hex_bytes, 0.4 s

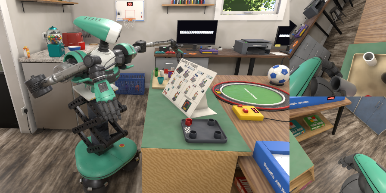R -132 387 788, 15 94 31, 36 24 -90, 96, tips 15 -12 123, 21 106 124, 4 106 125, -13 107 122, -28 104 102. L 349 455 1999, 0 100 -1, -76 0 -65, 27, tips 16 -27 124, 24 -68 125, 5 -69 125, -10 -42 56, -22 -42 51. Base. Camera 1338, 0 38 92, 100 0 0

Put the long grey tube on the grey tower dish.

8008008008008008000008008008008008008008008008008008008008008008008007F4550800800800E0480180F8018047F08028008008007F47F67F7800800800800800800
